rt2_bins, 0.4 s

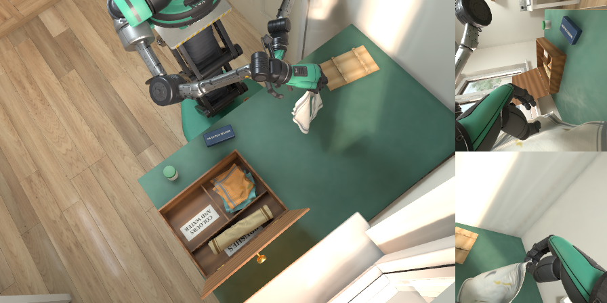R 573 105 1157, 19 25 -95, 53 79 32, 0, tips 16 46 122, 24 56 124, 6 52 123, -10 43 56, -22 41 51. L 473 71 1018, 87 -2 -49, -5 99 -13, 30, tips 15 -24 125, 23 -69 126, 6 -69 126, -10 -40 66, -21 -39 59. Base. Camera 960 -348 2203, -34 11 -93, 58 81 -12

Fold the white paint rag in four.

0 130 130 128 128 128 147 255 128 128 128 128 128 128 128 128 128 128 128 128 128 128 128 135 119 120 150 118 113 174 128 128 128 128 128 128 128 128 128 128 128 128 128 128 128 128 128 128
